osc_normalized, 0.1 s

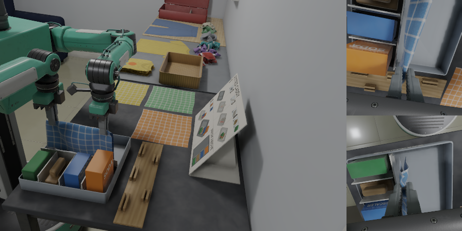R 374 -179 978, 1 0 -100, -14 99 0, 8. L 554 -163 981, 0 0 -100, -13 99 0, 8. Base. Camera 911 -823 1523, -16 83 -53, 96 26 11

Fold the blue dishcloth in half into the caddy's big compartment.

[0.000, 0.000, 0.000, 0.000, 0.000, 0.000, 0.87, 0.000, 0.000, 0.000, 0.000, 0.000, 0.000, 0.87, 0.000, 0.000, 0.000]
